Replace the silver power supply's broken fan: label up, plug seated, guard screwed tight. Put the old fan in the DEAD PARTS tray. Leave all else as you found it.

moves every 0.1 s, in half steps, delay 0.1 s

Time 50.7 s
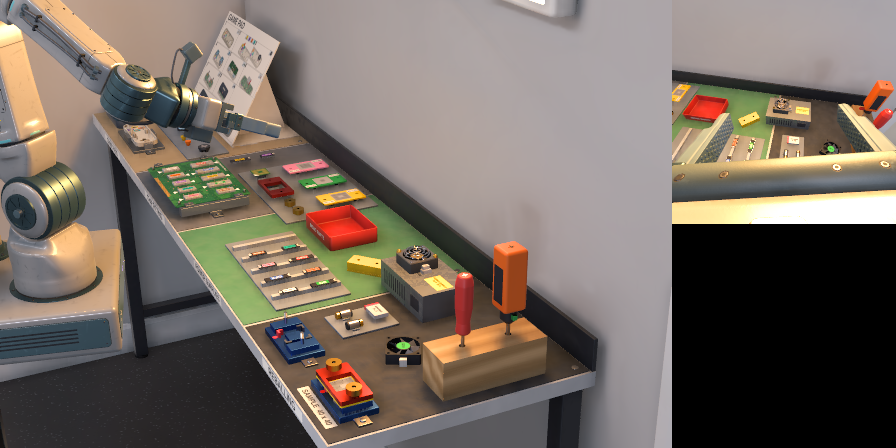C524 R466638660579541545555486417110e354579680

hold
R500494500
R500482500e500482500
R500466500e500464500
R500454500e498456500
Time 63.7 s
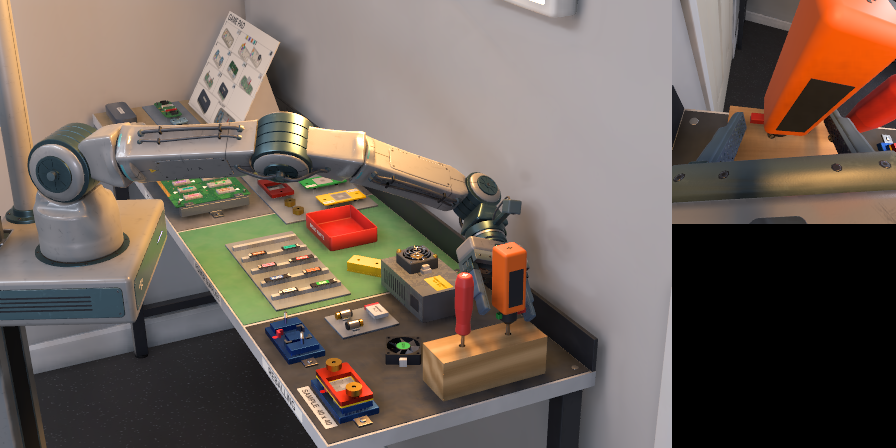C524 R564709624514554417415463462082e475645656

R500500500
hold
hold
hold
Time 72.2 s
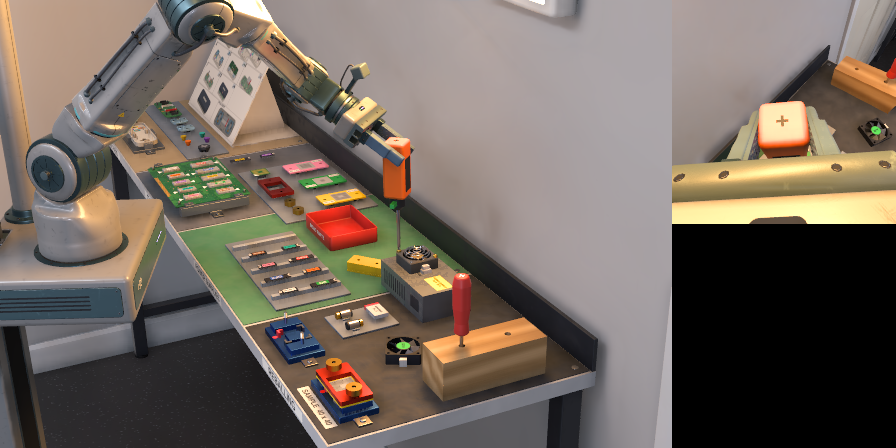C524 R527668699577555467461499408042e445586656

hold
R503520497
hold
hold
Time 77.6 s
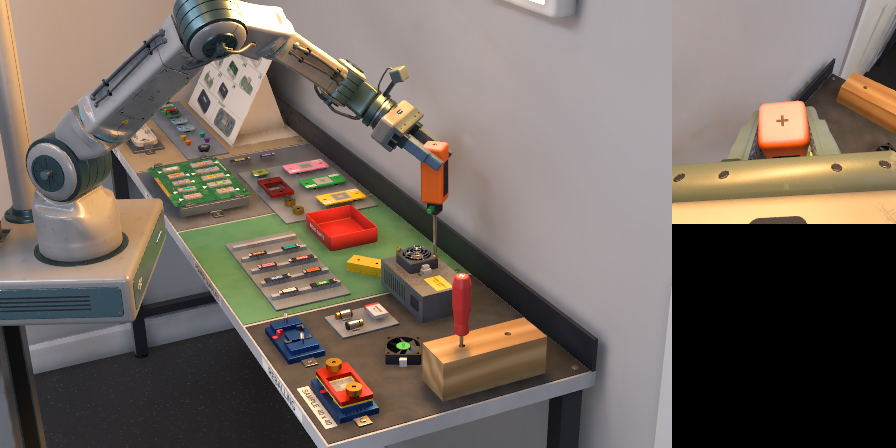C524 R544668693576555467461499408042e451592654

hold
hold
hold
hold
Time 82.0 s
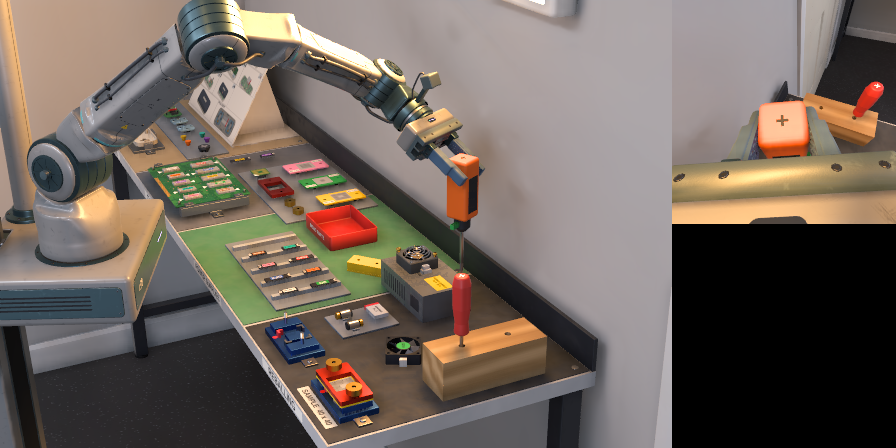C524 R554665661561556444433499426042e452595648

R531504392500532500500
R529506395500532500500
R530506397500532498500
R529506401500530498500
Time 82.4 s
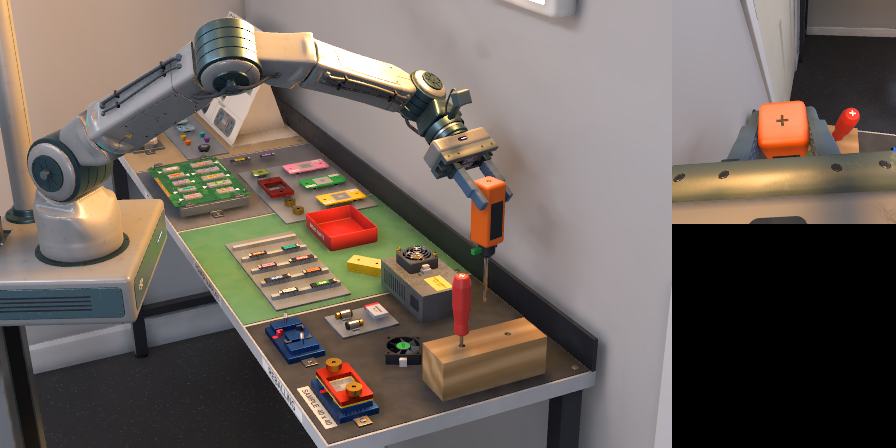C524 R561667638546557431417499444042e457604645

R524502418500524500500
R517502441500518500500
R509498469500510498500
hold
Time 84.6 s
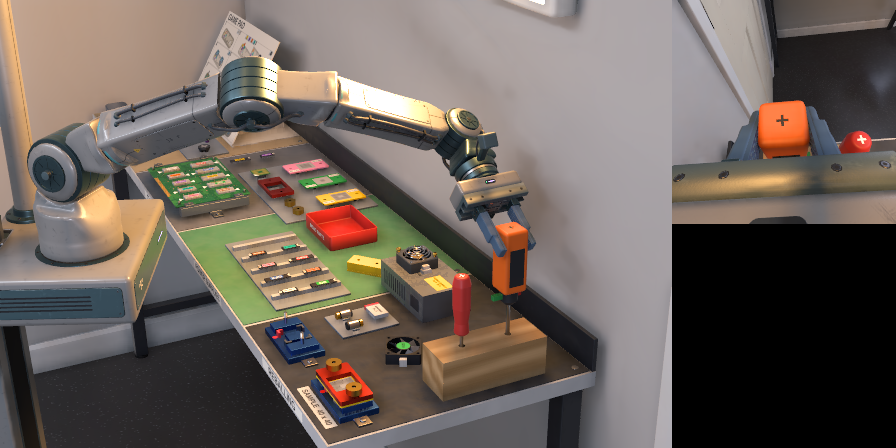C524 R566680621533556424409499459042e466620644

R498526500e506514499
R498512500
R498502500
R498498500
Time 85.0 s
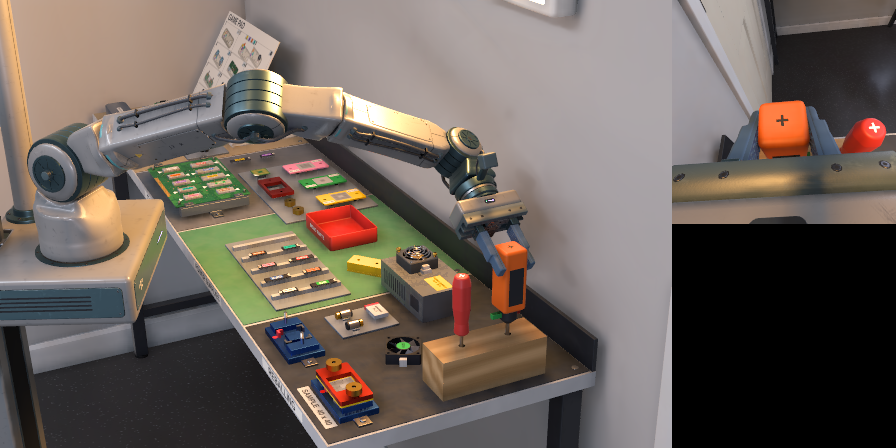C524 R566687621533556424409499459042e467623644

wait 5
R498496500
hold
hold
hold
R498500500500500500540
hold
hold
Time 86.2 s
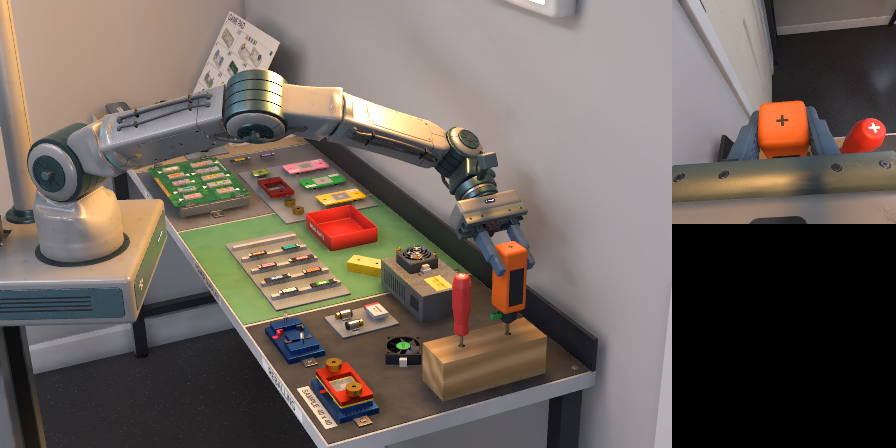C524 R566687621533556424409499459065e467623644

hold
R494492512
R486478530
R478466548
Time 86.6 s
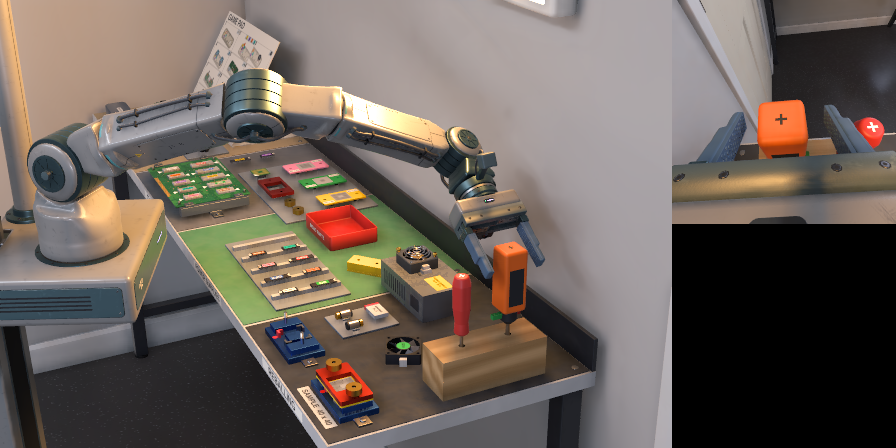C524 R566686622533556424409499459082e467622644

R475462559
R473476568500496502460
R471502572502492501460
R471524579502488500460
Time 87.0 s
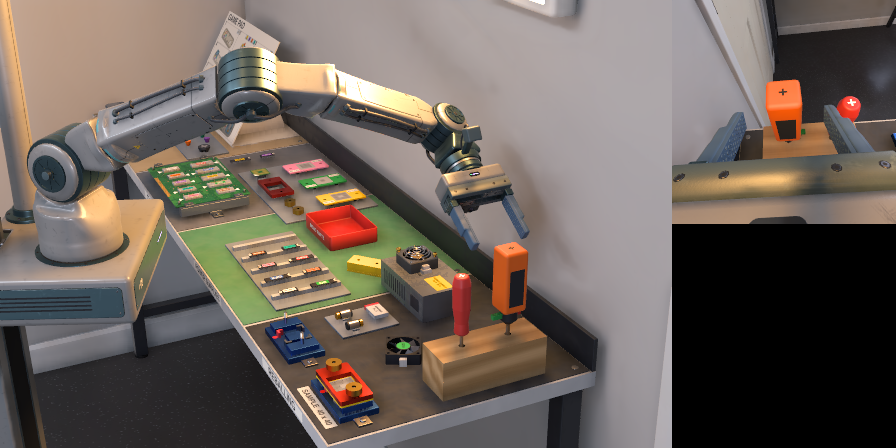C524 R560679634534556425409499458077e464615647

R470536585500486500476
R471540589500484502500
R471540587500482502500e506502517
R469540587500482500500
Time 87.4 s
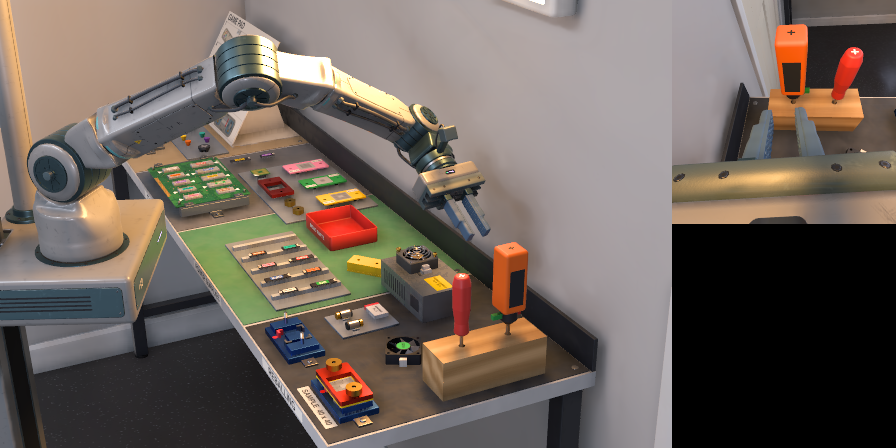C524 R553687655543557430415499447022e464612652

R469542587502484500500
R469542589502484502500
R469542589500482502500
R469540587500484500500
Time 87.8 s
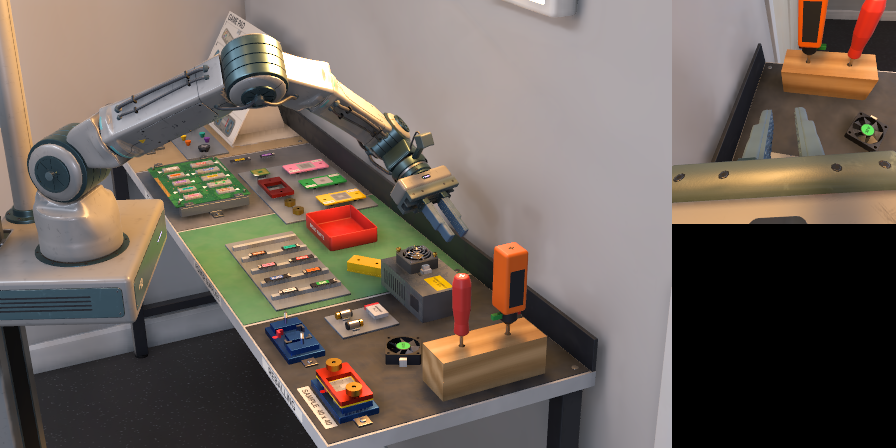C524 R547695672550557435422499438022e466613657

R471540587500484500500e514520534
R473536578502486502500
R479528560502488502500
R486516538500492500500
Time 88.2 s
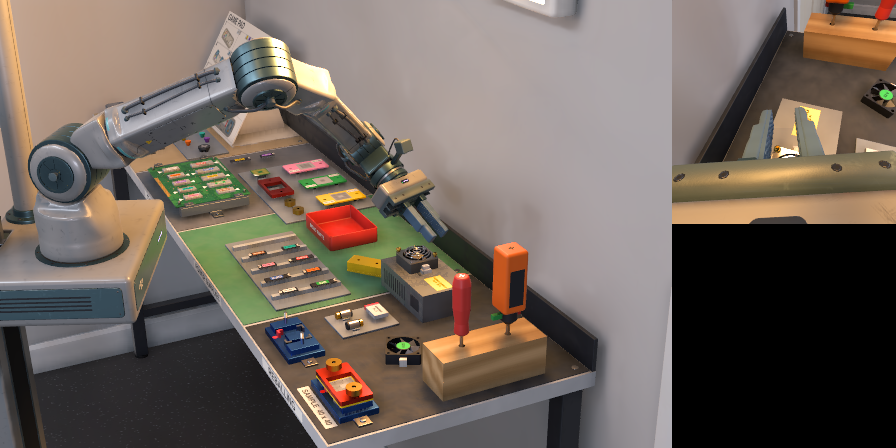C524 R541703690558558442430499429022e469617665

R493508516
hold
hold
hold
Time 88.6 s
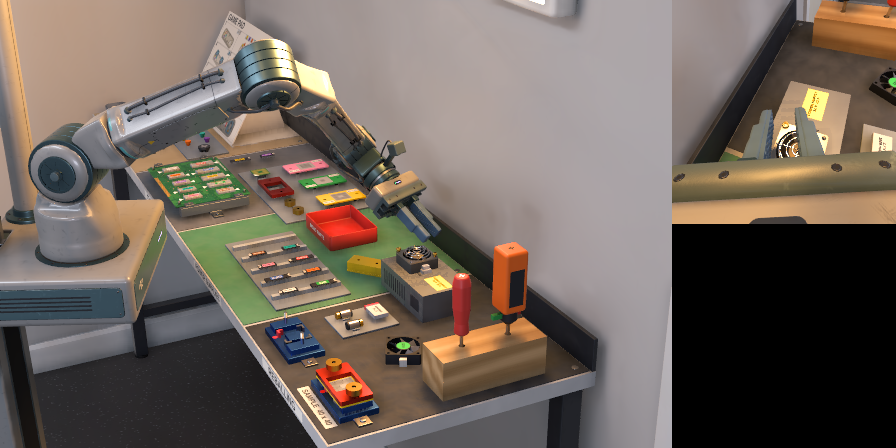C524 R539706695560558444432499427022e470618667

hold
R505516495
R510532490
R510536490
R508530492
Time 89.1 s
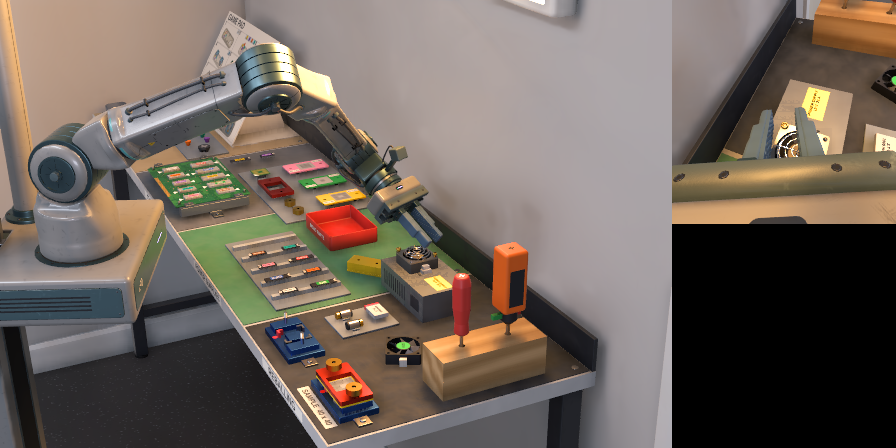C524 R540709694560558444432499427022e471620667

R505516497
hold
R498500500
R498500499500500500484
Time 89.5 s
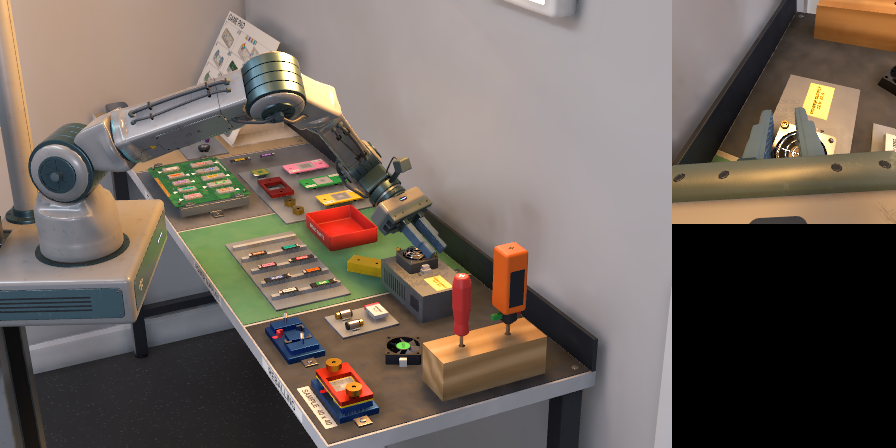C524 R541713693559558444432499427022e472623668

hold
hold
hold
hold
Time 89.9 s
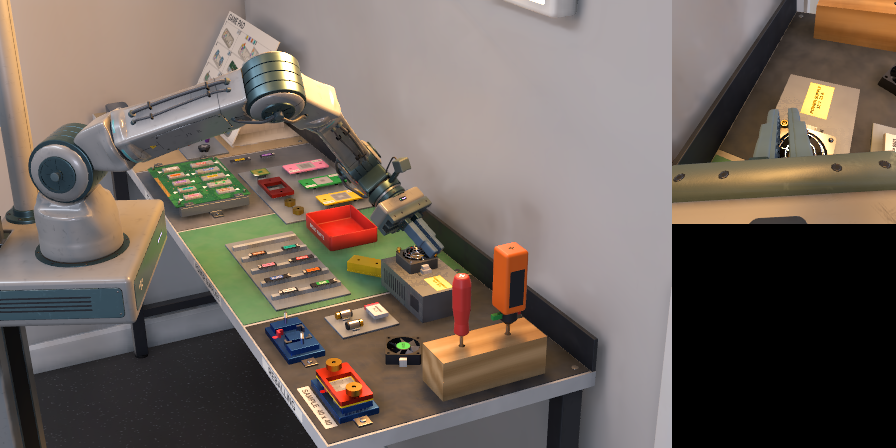C524 R541713693560558444432499427008e472623668

R500496500500500500497
hold
R500496500
R500496500
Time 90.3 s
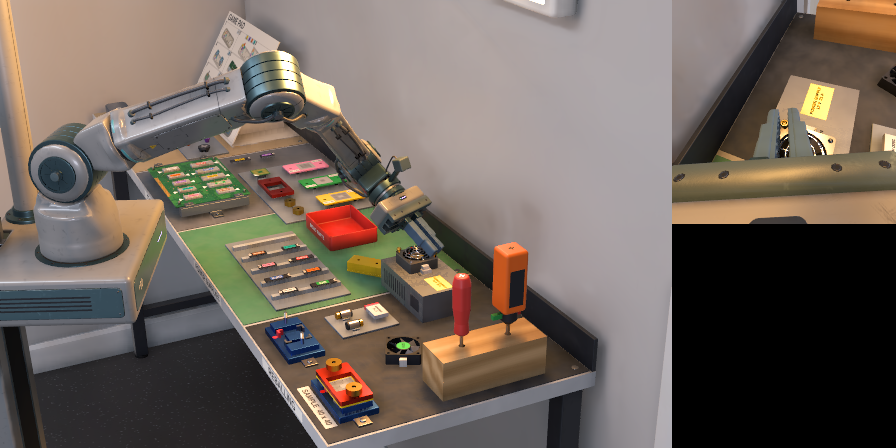C524 R541713693560558444432499427008e472623668

R500496500
R500496500
R500496500
hold
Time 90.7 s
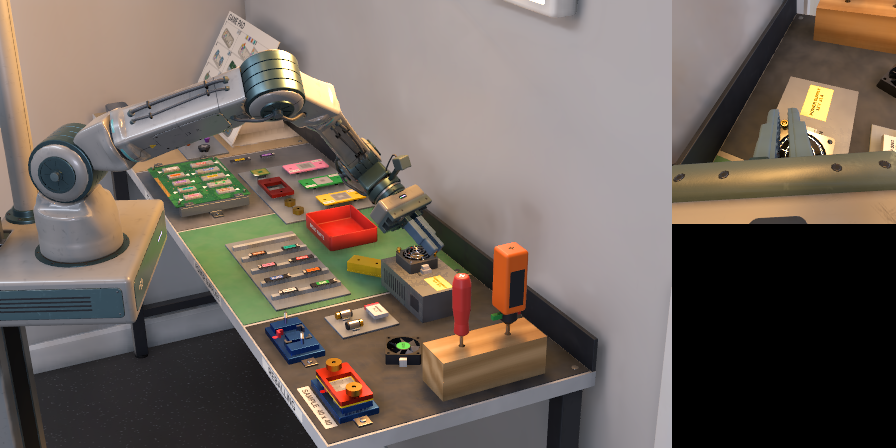C524 R541712693560558444432499427008e471622667

hold
hold
R500478500
R498456500
R489444507500504500500
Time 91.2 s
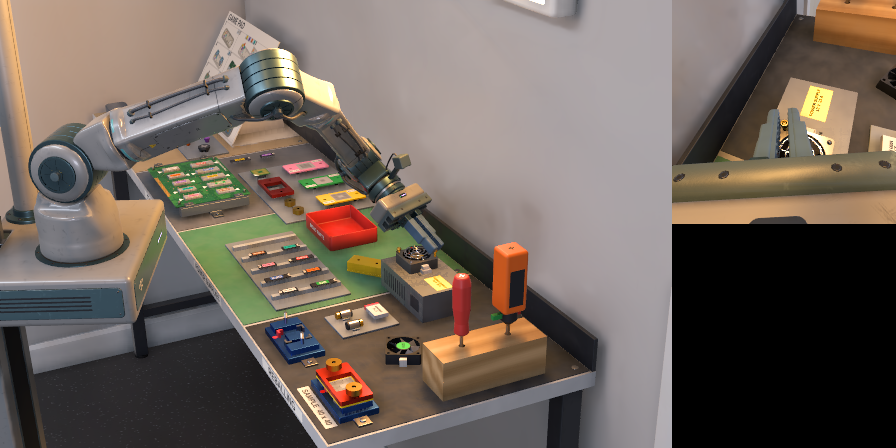C524 R541710693560558444432499426008e471621667

R477446518500508500500e488472503
R453458537500514500500e493480522
R432472553500522500500
R418490564500526500500
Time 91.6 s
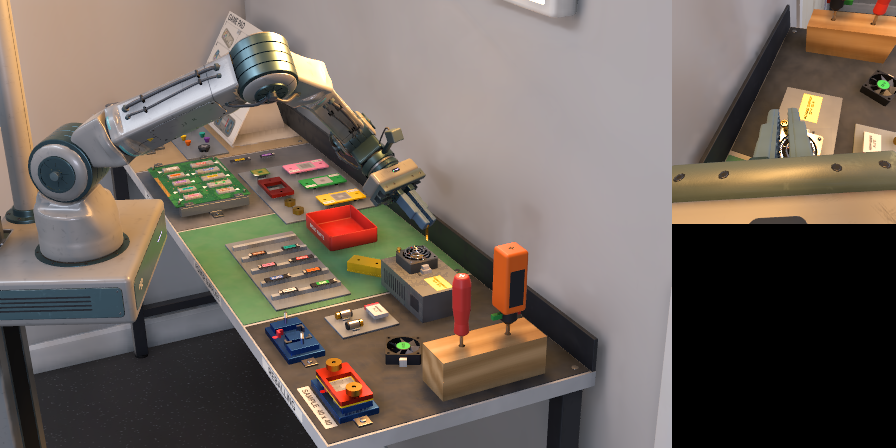C524 R536699697556558441428499431008e468614669

R413510567500528500500
R416532564498528500500
R424548561498526500500e509540576
R434568550500522502500e507544574
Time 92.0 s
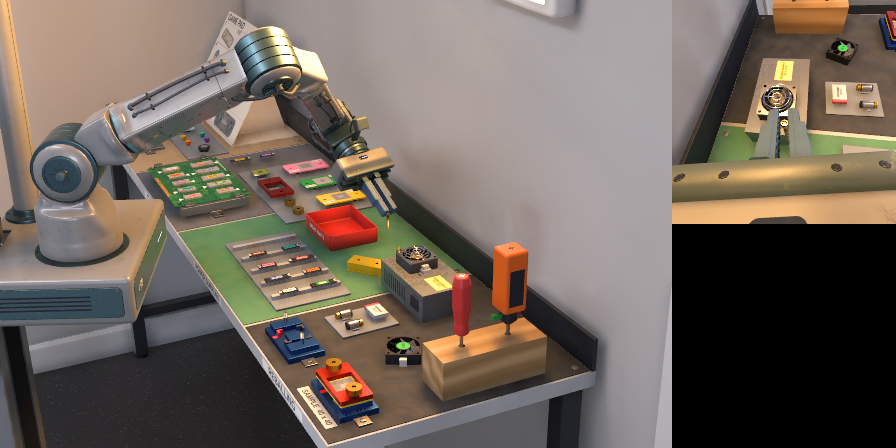C524 R515702713542557430415499448008e470619687

R446580541500518500500e502544571
R465574527500512500500e498538564
R481558515
R491530504
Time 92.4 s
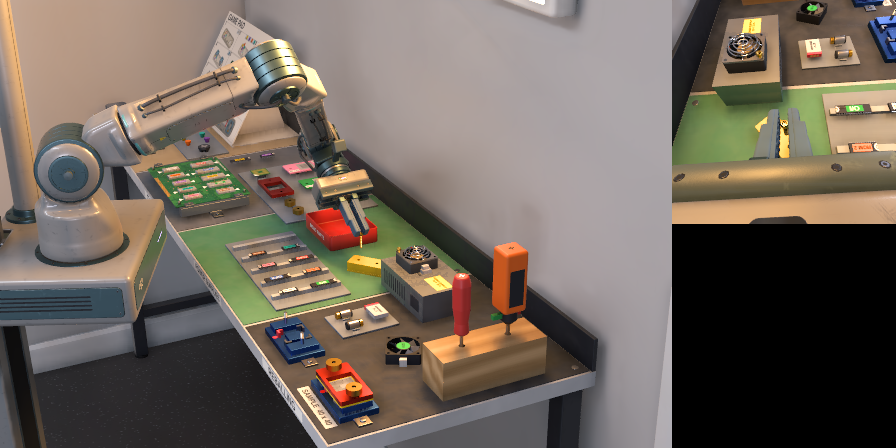C524 R505717721533557425409498458008e470628700

R498510500
hold
hold
hold
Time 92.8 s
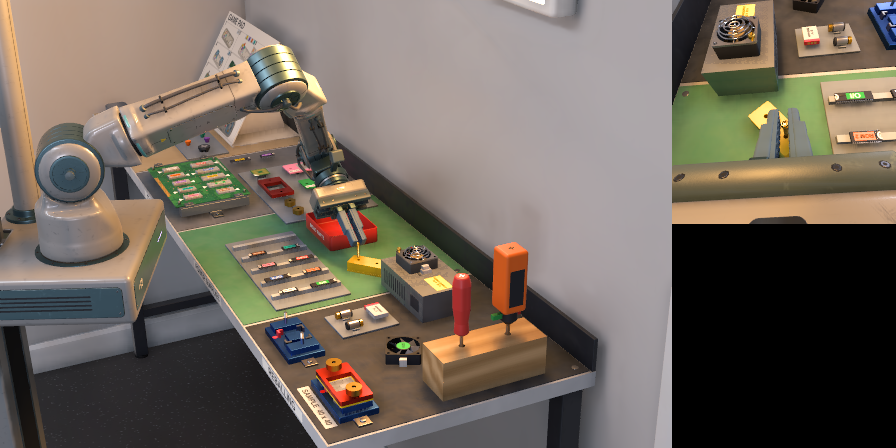C524 R505720721533557425409498458008e470629700

hold
R500504500
R500510502
R500512502
R500510500
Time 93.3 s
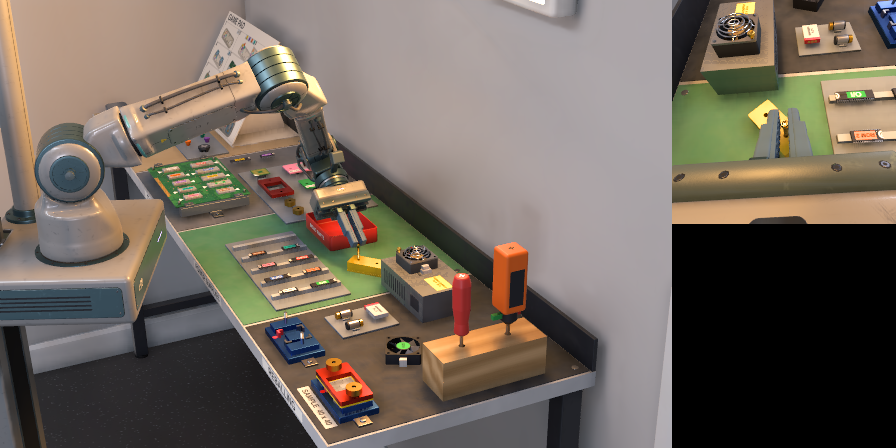C524 R505722721533557425409498458008e470630701

R500506498
hold
hold
R500512500502502500500
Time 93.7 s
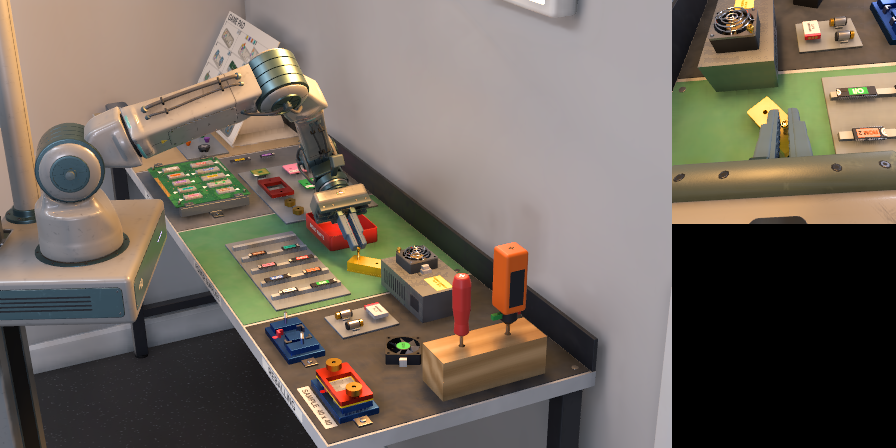C524 R505723721533557425409498458008e470631701

R500520500502502502500
R500516500
hold
hold
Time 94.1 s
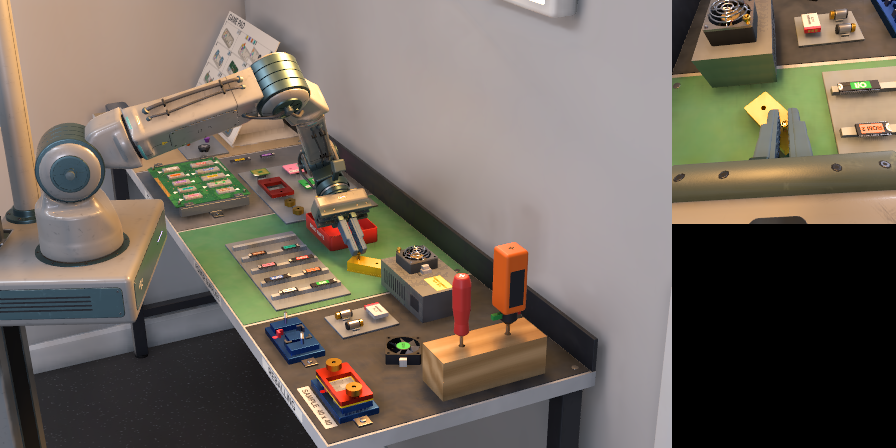C524 R505726721532558425409498459008e471633701

R500500500500500500514
hold
hold
hold
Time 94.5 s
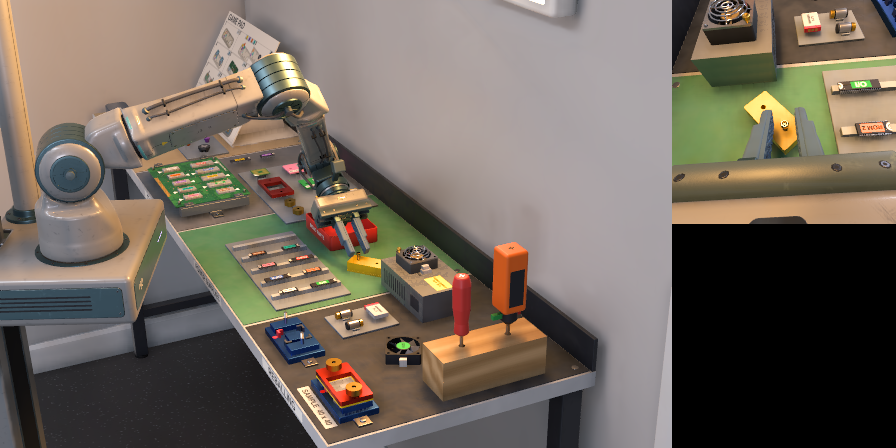C524 R505726721532558425409498459022e471633701

R500496500
R497478507
R498460509500498500500
R509456494500494500500
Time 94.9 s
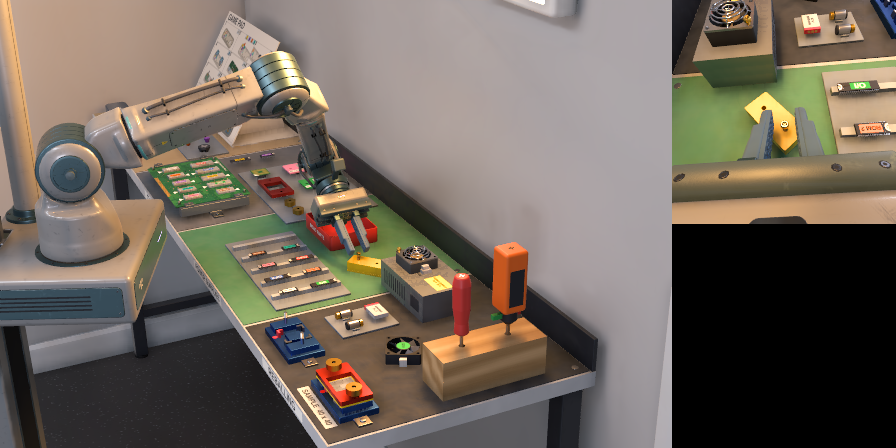C524 R505724722532558425409498459022e470631701

R526460471500490500500
R542462451500486500500
R550462439500482498500
R553462436500482498500e496458437
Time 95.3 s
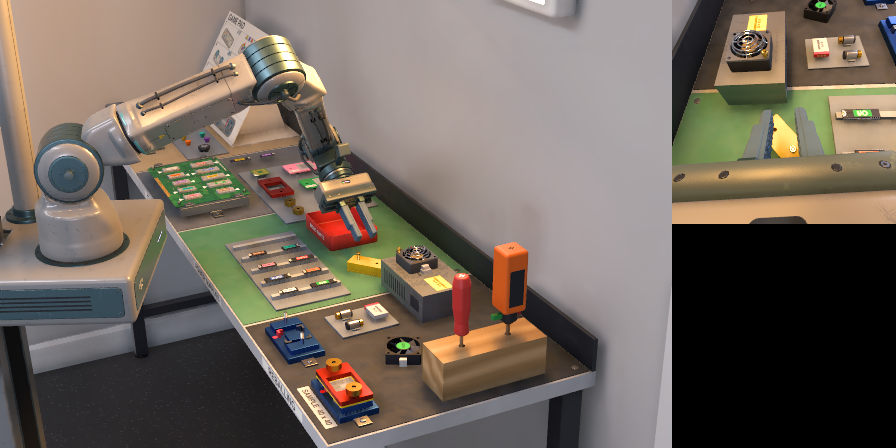C524 R511714715539558429413498451022e469620692

R552462439500482500500e494462438
R544468449500486500500
R530476462500490500500
R516488480500494500500
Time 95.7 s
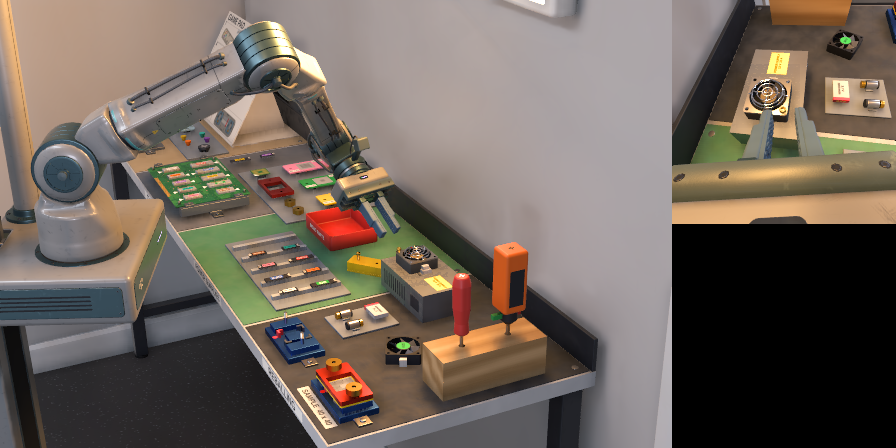C524 R520707704547558434419499442022e468614683

hold
hold
hold
hold
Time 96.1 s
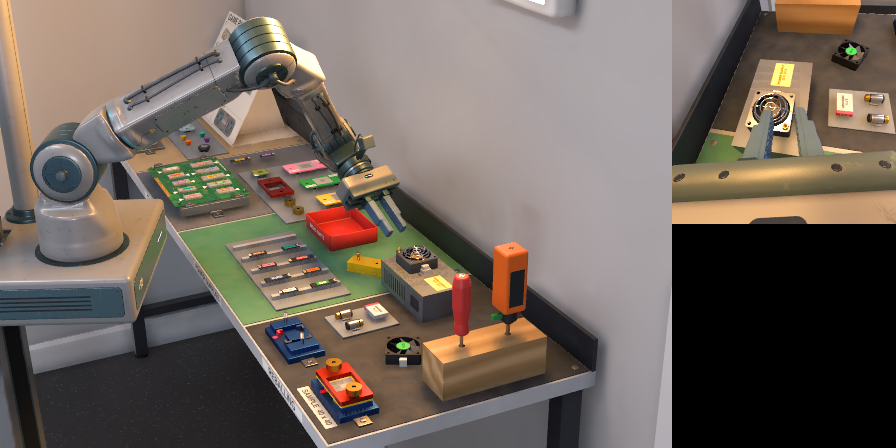C524 R522705701549558435420499439022e467612680

hold
R500502500
hold
hold
hold
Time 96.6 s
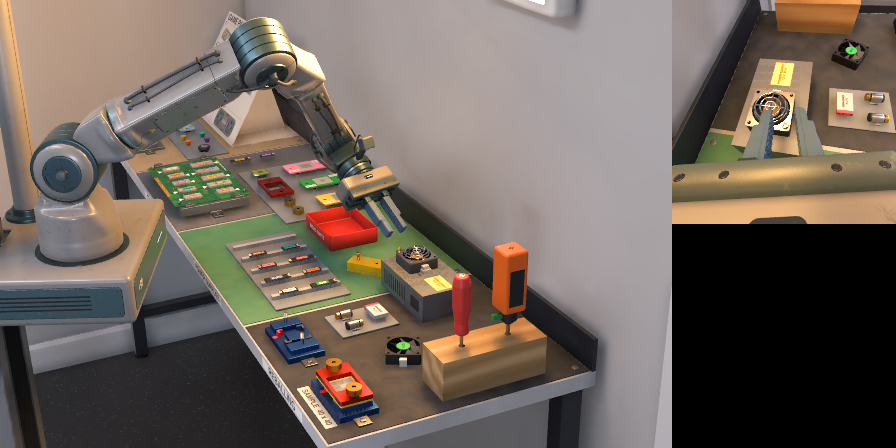C524 R522706701549558435420499440022e467612680

R505516495
R508532490
R510536490
R506530492
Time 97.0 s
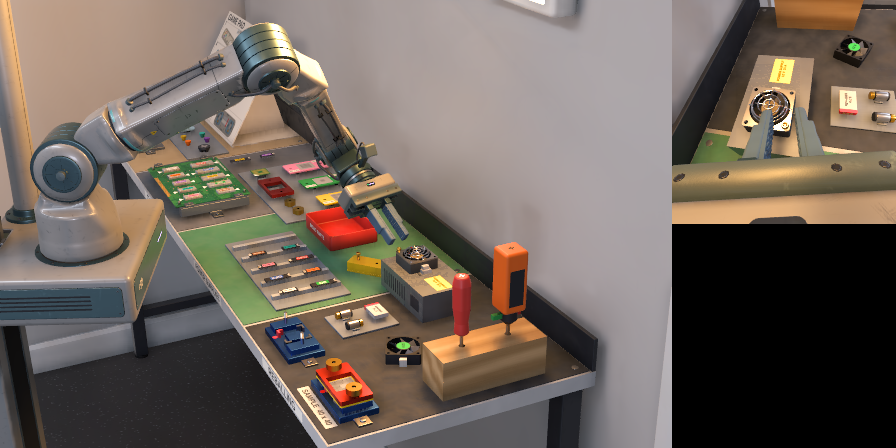C524 R524710700549558435420499440022e468615680

R503516495
hold
hold
R500500500500500500484
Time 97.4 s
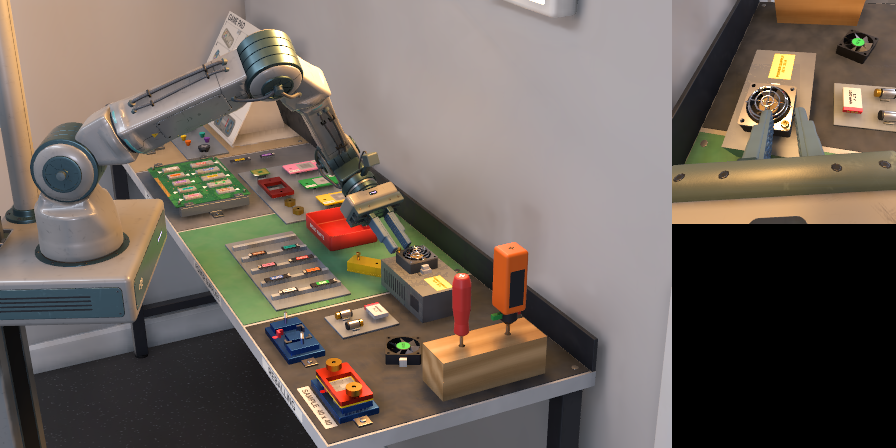C524 R524713699549558435420499440022e469617681

hold
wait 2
R500498500500500500497
R500496500
R500496500
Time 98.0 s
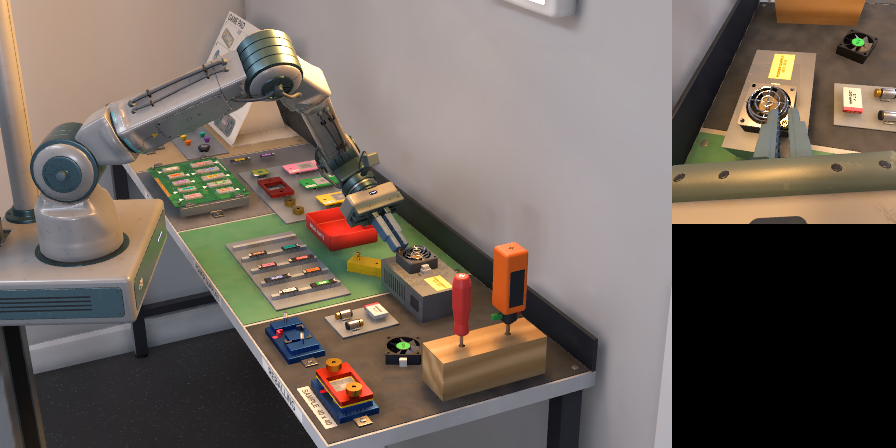C524 R524713699549558435420499440008e469617681

R500496500
hold
R500496498
R500496498
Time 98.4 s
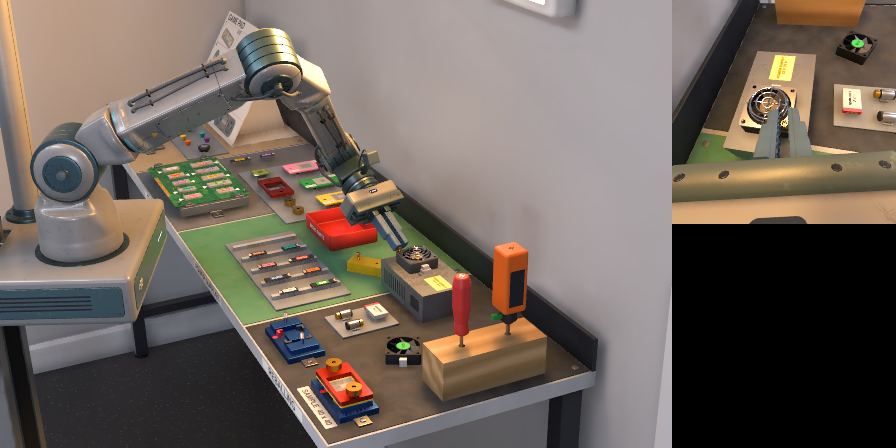C524 R524712699549558435420499440008e469617681

hold
hold
R500478500
R498460502
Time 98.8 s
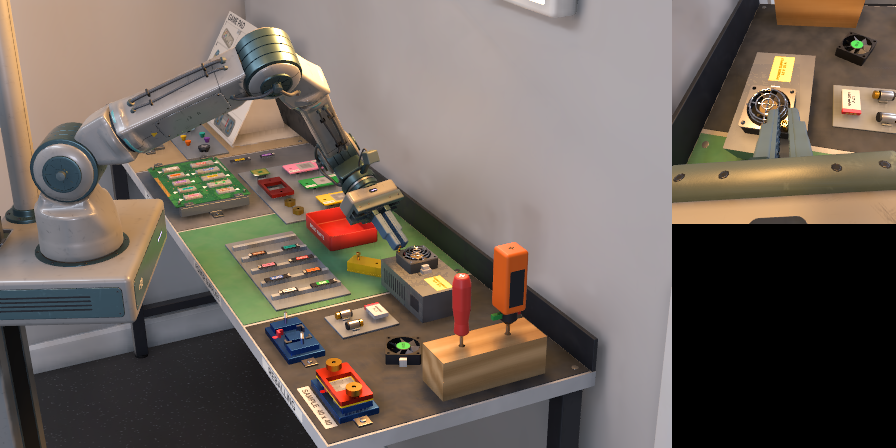C524 R524712699549558435420499440008e469616680

R494458510500502500500
R488474519500508500500
R480504537500514500500
R470536550500518500500e517550547
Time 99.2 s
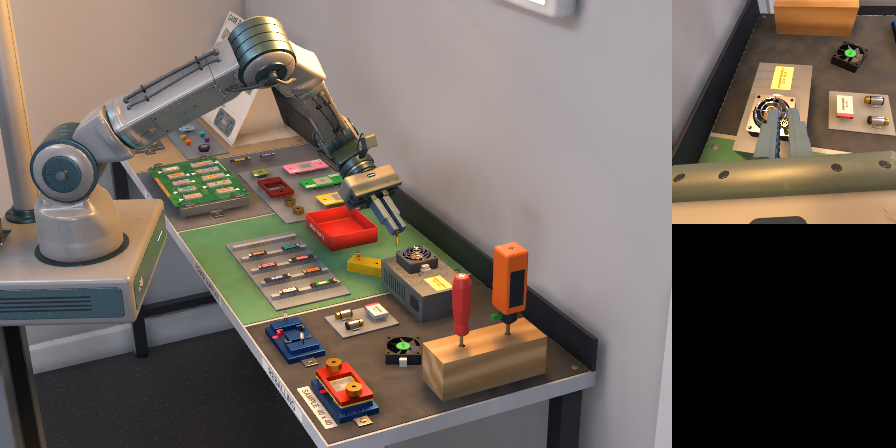C524 R523704701547558434419499442008e467612681

R464554560500522500500e519564557
R464558560500522500500e516568562
R473552545500516500500
R483546524500510500500
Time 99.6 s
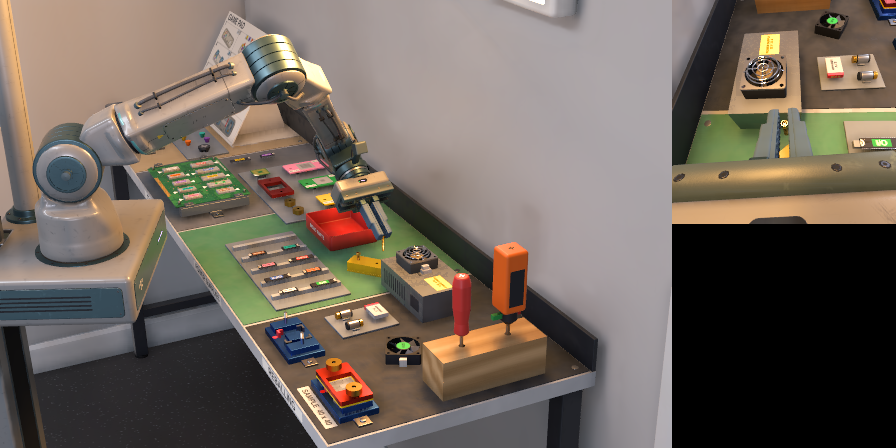C524 R516714713536558427411499455008e470624693

R492526508
hold
hold
hold
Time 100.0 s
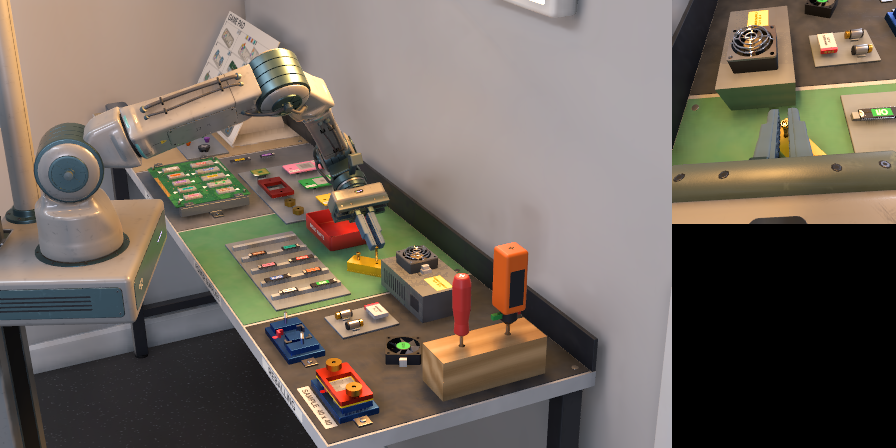C524 R514720717533558425409499459008e471630697

R502500500
R500502500
R500508502
R500512502
R500512500
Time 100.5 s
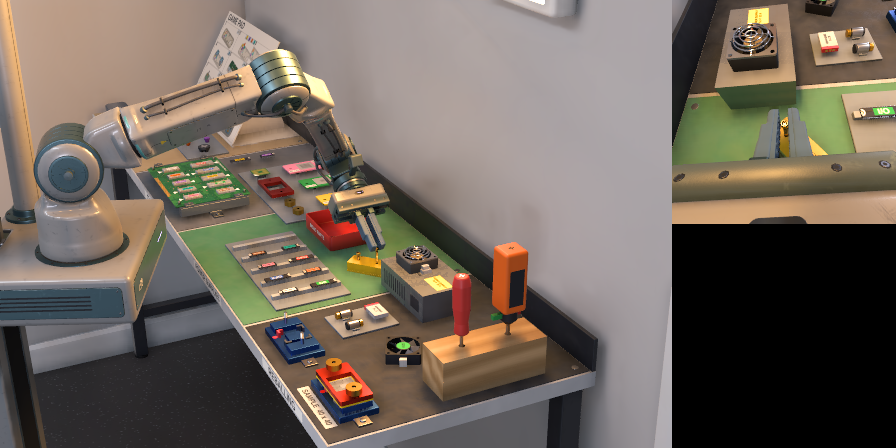C524 R514722717533558426409499459008e471631698

R500510498
hold
hold
hold
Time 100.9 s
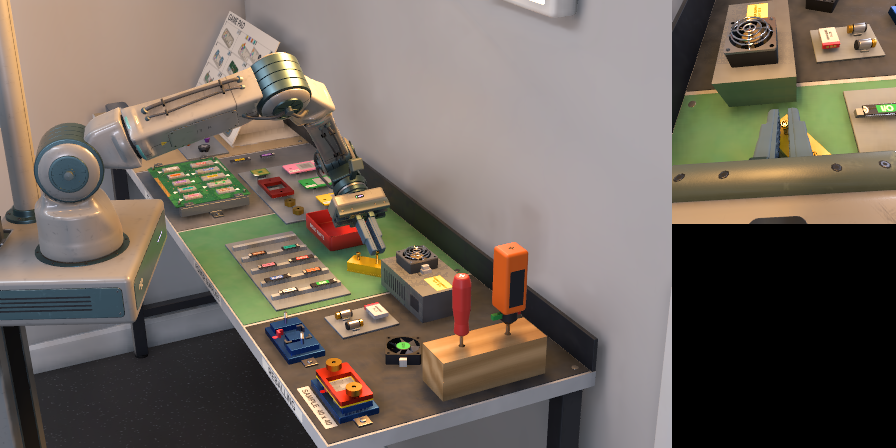C524 R514723717533558426409499459008e472632698

R500510500
R500520500
R500516500502500501500
hold
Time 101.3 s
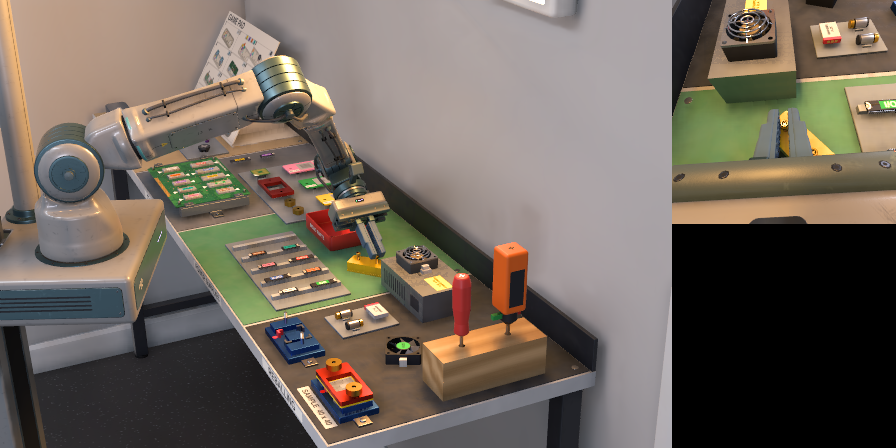C524 R514726717533558426409499459008e472633698

hold
hold
R500500500500500500514
hold
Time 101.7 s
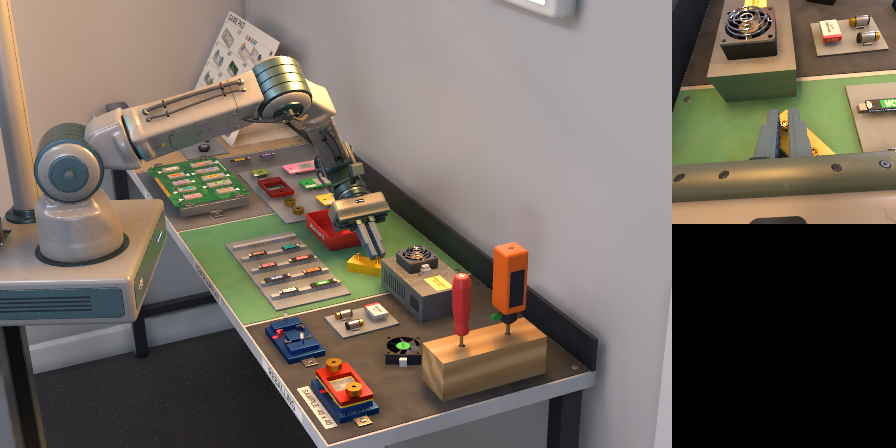C524 R514726717533559426409499459021e472633698

hold
R500500498
R498490502
R496470509
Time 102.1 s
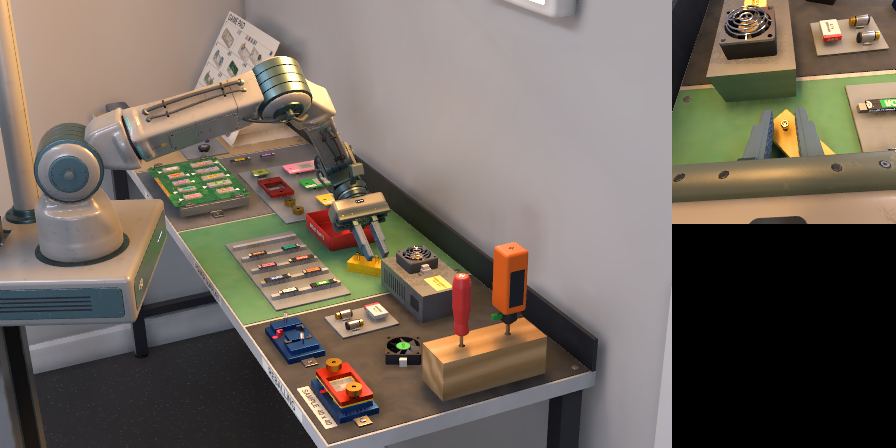C524 R514725717533559426409499459022e472633698

R501458506500500500540
R516460488500500500540
R532462468498500500540
R545462453498500498522e501478461
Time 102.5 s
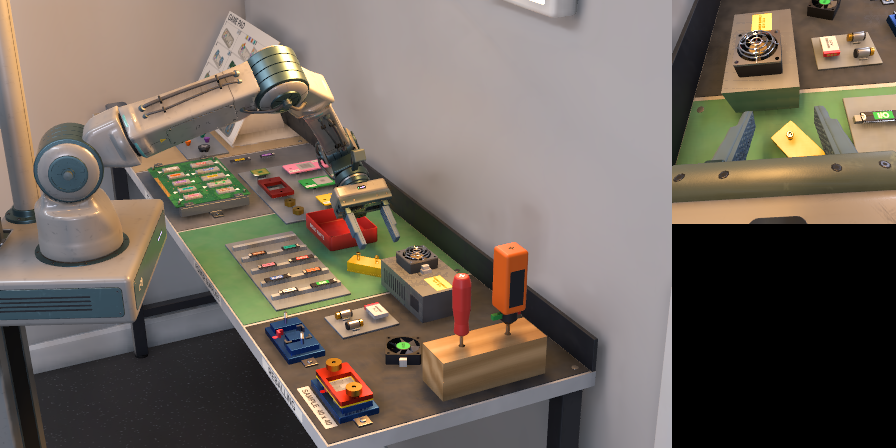C524 R517717715533559426409498459076e471627695

R551460443
R552462441
R546466448
R536474461
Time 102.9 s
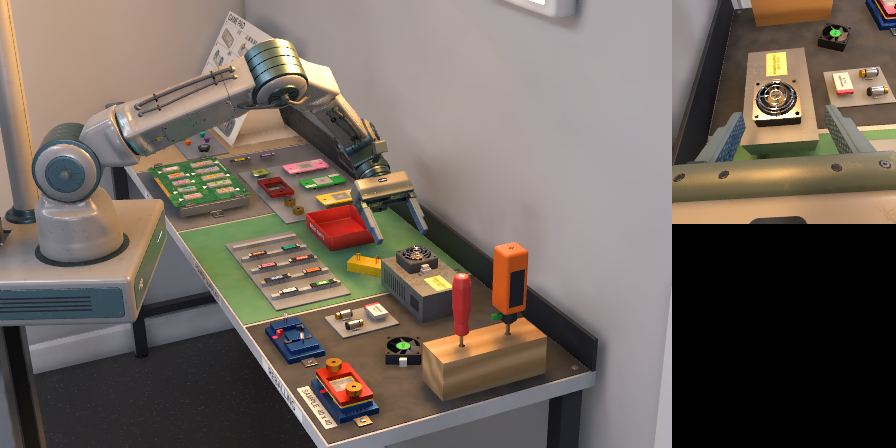C524 R527709704533558426409499459084e471623688

R523484474
R510492490
hold
hold
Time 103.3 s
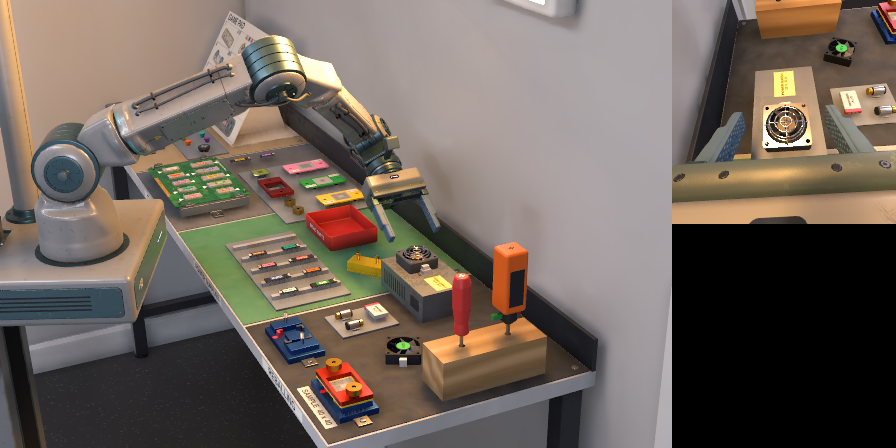C524 R531706700533558426409499459084e471621684

hold
hold
R503518493
R505536487
R507544484
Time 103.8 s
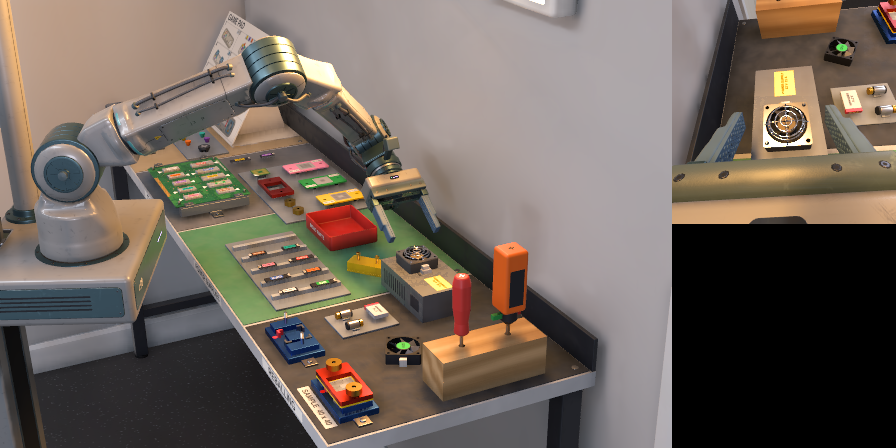C524 R531708699533558426409499459084e471622685

R507542484
R505534487
R504526491
R501512496
